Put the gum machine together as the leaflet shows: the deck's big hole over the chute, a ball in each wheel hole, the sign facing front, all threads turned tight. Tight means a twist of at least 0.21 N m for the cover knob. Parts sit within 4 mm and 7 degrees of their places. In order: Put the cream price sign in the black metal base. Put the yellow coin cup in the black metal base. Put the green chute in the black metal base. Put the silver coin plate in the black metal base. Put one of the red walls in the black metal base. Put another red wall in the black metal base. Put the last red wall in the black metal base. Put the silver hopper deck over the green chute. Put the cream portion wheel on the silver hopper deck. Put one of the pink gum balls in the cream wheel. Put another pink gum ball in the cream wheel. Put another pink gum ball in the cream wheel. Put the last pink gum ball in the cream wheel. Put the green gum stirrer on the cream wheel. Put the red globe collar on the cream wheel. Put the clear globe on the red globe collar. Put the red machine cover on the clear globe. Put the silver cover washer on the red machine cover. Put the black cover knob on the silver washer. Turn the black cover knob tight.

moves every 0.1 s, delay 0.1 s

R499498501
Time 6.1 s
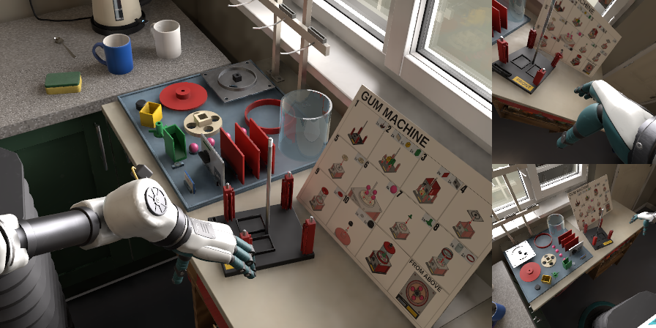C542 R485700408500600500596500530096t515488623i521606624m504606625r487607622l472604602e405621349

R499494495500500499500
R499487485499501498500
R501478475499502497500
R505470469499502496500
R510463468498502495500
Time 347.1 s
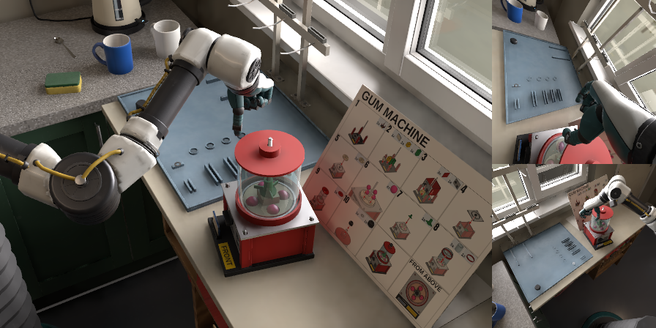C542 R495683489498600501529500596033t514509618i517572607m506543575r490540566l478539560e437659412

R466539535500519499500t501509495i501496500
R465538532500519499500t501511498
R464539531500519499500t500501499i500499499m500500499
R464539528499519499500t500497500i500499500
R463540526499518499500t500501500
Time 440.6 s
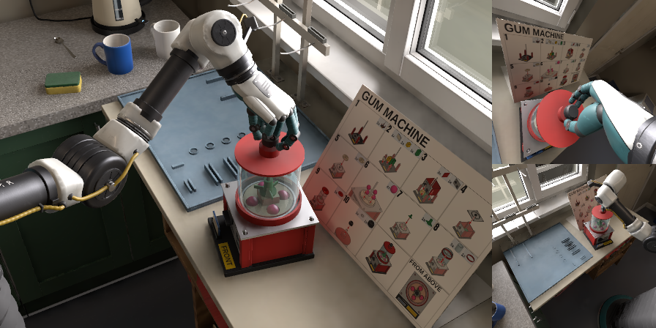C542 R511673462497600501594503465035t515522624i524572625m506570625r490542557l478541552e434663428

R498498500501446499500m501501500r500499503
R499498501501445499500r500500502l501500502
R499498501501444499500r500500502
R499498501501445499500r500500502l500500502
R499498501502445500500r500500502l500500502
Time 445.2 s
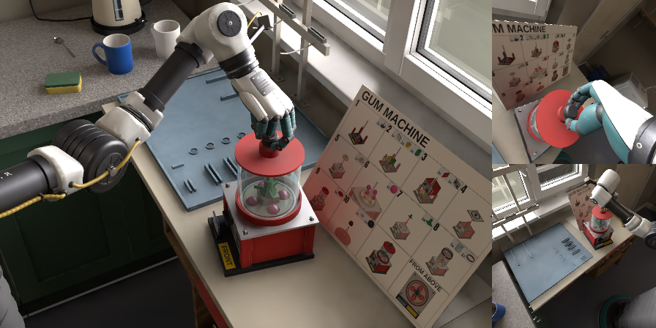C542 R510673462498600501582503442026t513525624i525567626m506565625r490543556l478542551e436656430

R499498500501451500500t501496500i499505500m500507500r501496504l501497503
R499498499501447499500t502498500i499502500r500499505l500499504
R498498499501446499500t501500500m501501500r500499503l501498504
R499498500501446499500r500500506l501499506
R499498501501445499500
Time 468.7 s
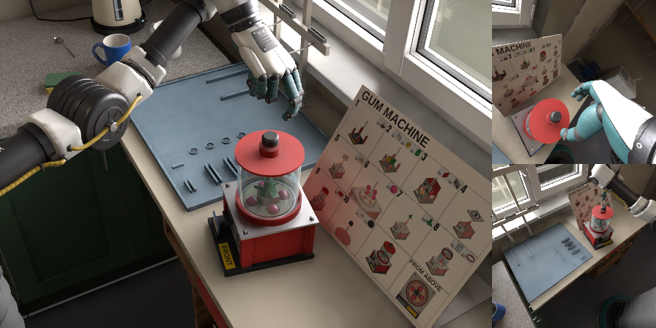C542 R510652462497600501570502429070t515504624i524590625m506589625r490540566l478539559e438636432

hold
hold
hold
hold
hold
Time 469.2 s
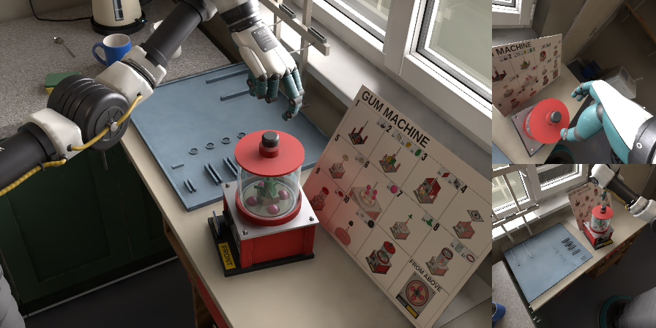C542 R510652462497600501570502429070t515504624i524590625m506589625r490540566l478539559e438636432

hold
hold
hold
hold
hold
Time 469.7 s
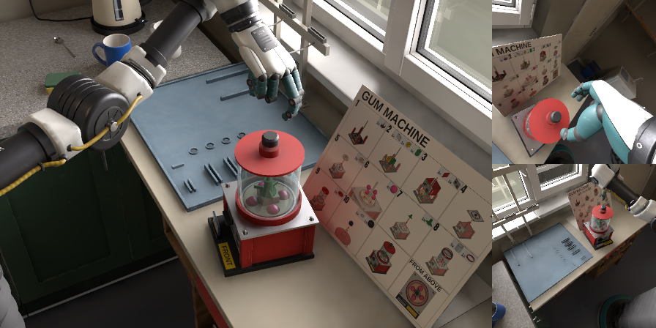C542 R510652462498600501570502429070t515504624i524590625m506589625r490540566l478539559e438636432

done
